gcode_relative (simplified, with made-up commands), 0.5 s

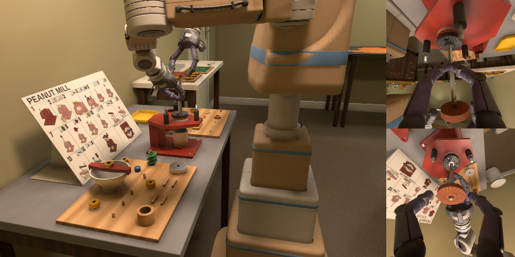R 361 -16 283, 18 47 -86, -86 50 9, 71, tips 0 -44 146, 0 44 147. L 363 18 199, -19 -68 -71, 96 -27 0, 0, tips 0 7 146, 0 -5 147. Base. Camera 65 969 478, 23 -90 -37, -97 -24 -2

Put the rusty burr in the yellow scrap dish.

T1 G91 G1 X0.0 Y0.0 Z0.0 A0.0 B0.0 C0.0 S55.5
T1 M100 (thumb) 0.0 8.3 0.3
T1 M100 (index) 0.0 -8.8 0.0
